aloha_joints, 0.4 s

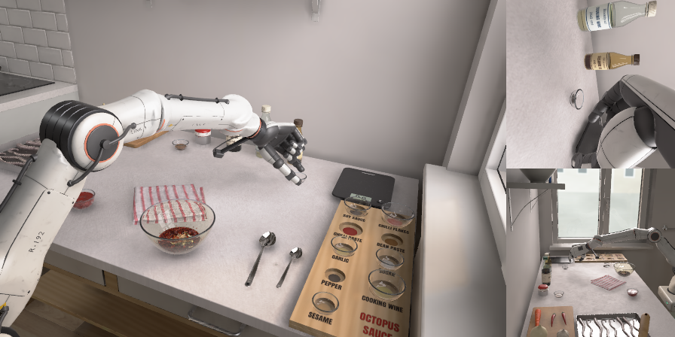R joints 6 36 69 -50 33 -17, 873 -196 75, 17 -68 -71, 97 25 0, 40, tips 21 24 177, 21 109 178, 9 61 105, -14 57 94, -30 55 85. Torso joints 285. Base. Camera -87 -526 568, 81 40 -44, 46 -88 5
[0.106, 0.621, 1.198, -0.869, 0.583, -0.292, 0.29, 0.021, 0.024, 0.177, 0.021, 0.109, 0.178, 0.009, 0.061, 0.105, -0.014, 0.057, 0.094, -0.030, 0.055, 0.085, 0.285, 0.000, 0.000, 0.000]

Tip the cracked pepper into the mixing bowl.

[0.070, 0.830, 0.878, -0.720, 0.637, -0.507, 0.29, 0.021, 0.024, 0.177, 0.021, 0.109, 0.178, 0.009, 0.061, 0.105, -0.014, 0.057, 0.094, -0.030, 0.055, 0.084, 0.285, 0.000, 0.000, 0.000]
